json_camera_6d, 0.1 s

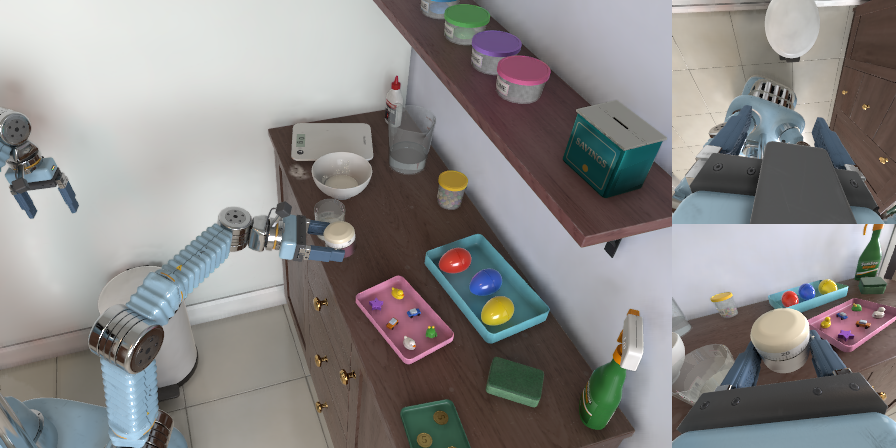R 3 41 1320, 97 14 18, 5 66 -75, 66. L -649 -36 1400, 12 74 66, 99 -13 -3, 88. Camera 1804, 1 -73 -69
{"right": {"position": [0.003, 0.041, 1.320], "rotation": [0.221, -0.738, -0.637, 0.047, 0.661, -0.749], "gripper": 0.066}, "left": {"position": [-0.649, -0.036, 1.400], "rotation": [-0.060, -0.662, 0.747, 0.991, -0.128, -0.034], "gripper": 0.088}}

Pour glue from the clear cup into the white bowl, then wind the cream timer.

{"right": {"position": [-0.028, 0.023, 1.307], "rotation": [0.115, -0.775, -0.622, 0.103, 0.632, -0.768], "gripper": 0.055}, "left": {"position": [-0.614, -0.036, 1.386], "rotation": [-0.212, -0.615, 0.760, 0.958, -0.283, 0.039], "gripper": 0.088}}
